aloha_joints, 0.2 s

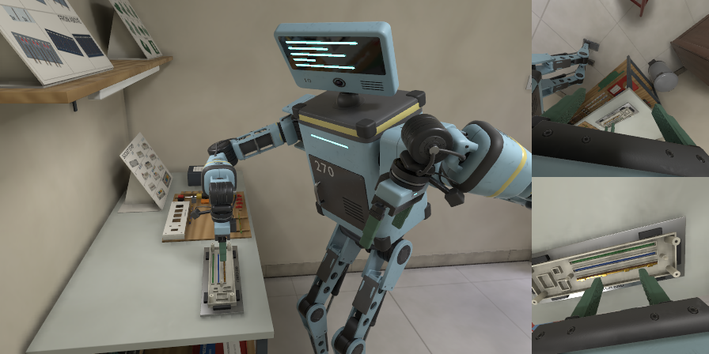R joints 86 29 -84 99 -111 87 93, 461 -113 71, 0 0 -100, -41 -91 0, 60. L joints 10 93 34 119 116 -99 -44, 341 402 362, 5 -25 -97, 98 18 0, 110. Torso joints 464. Base. Camera 881 819 715, -49 -79 -35, -85 52 2
[0.168, 1.632, 0.591, 2.072, 2.026, -1.730, -0.769, 1.00, 1.500, 0.513, -1.473, 1.722, -1.933, 1.519, 1.621, 0.54, 0.464, 0.000, 0.000, 0.000]

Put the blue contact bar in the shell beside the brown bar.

[0.168, 1.633, 0.590, 2.072, 2.026, -1.729, -0.768, 1.00, 1.503, 0.627, -1.454, 1.797, -1.913, 1.522, 1.578, 0.57, 0.464, 0.000, 0.000, 0.000]
